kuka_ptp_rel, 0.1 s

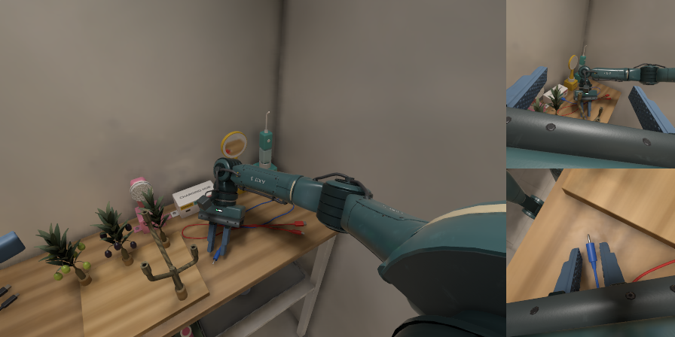R joints 54 28 -61 55 -89 93 -111, 486 -177 28, -38 42 -83, 75 66 -1, 25. L joints 18 28 2 137 -96 65 -20, 396 98 392, 43 -90 -7, -90 -43 -4, 110. Torso joints 492. Base. Head -32 37. Camera 103 -46 585, 68 -43 -60, -53 -85 0

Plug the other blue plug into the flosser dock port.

R: PTP_REL {A1 -0.10, A2 -0.25, A3 -0.09, A4 -0.61, A5 -0.10, A6 -0.23, A7 -0.43}
